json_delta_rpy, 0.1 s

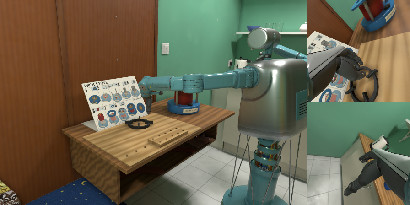R 424 -521 283, 0 0 -100, 88 -48 0, 96, tips 15 -12 123, 21 106 124, 4 106 125. L 493 554 98, 0 0 -100, -82 57 0, 22, tips 15 -29 124, 24 -65 125, 6 -66 125. Base. Camera -561 1283 538, 77 -56 -29, -58 -81 2

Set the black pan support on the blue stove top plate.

{"left": {"position": {"x": -0.2, "y": 1.5, "z": -9.0}, "rotation": {"roll": -0.1, "pitch": -0.1, "yaw": 0.4}}}
